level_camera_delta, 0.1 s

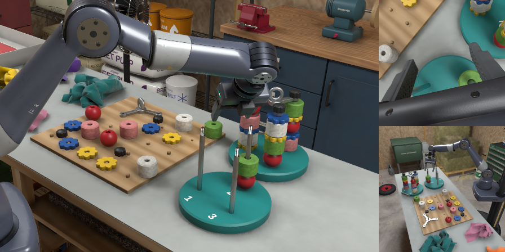R 121 505 1059, -15 80 58, 97 0 26, 75. Base. Camera 719, 2 45 89, 100 -4 0

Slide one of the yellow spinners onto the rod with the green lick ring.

R468501542500501500500 B500500500
